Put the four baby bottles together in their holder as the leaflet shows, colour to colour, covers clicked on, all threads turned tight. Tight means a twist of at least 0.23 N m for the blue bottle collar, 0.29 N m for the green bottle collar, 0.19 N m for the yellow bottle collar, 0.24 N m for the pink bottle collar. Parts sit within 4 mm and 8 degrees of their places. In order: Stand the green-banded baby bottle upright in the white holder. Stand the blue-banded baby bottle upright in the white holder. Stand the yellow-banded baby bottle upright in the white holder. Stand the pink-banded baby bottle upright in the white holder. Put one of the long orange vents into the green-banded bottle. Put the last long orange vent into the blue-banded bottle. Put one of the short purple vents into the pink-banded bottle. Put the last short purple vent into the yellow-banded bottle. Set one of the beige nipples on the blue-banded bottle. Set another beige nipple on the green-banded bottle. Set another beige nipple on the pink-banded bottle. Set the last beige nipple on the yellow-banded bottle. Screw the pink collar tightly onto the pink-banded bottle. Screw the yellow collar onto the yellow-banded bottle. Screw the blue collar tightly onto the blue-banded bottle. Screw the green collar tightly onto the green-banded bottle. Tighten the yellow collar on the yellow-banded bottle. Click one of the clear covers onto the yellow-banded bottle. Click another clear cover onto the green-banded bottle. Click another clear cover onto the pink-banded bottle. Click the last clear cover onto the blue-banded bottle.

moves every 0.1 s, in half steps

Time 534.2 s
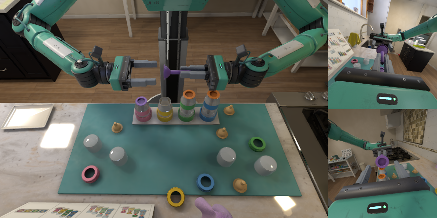C552 R492591358600499499499499400070e369588422 L511593359400499499499499600011e641591413

R498500501
hold
R499498503
hold
R504498502
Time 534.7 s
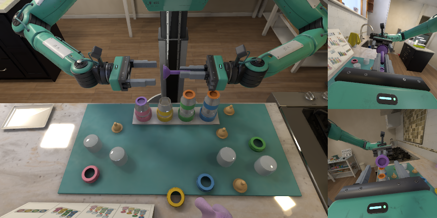C552 R492591358600499499499499400070e368588422 L511593359400499499499499600011e641591413

R518496502
R532494500499498503500
R532494500
R524496500
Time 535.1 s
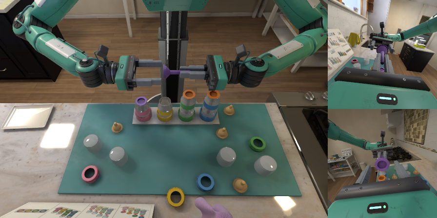C552 R497591358600500500500499400070e371588419 L511593359400499499499499600011e641591413

R512498504
hold
hold
R499500503500500500466
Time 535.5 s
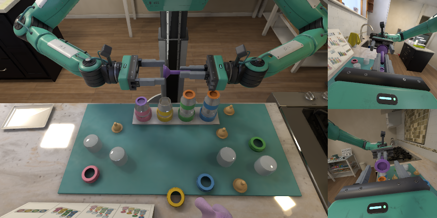C552 R499590358600500500500499400070e372589418 L511593359400499499499499600011e641591413

R501500502
hold
hold
L499498503500500500529
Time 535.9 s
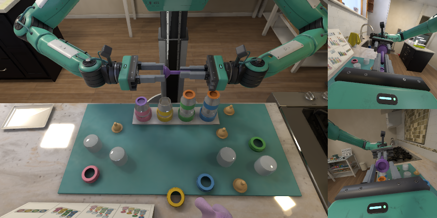C552 R499591358600500500500499400042e372589418 L511593359400499499499499600010e641591413

hold
hold
R499498503500500500492
L504500502
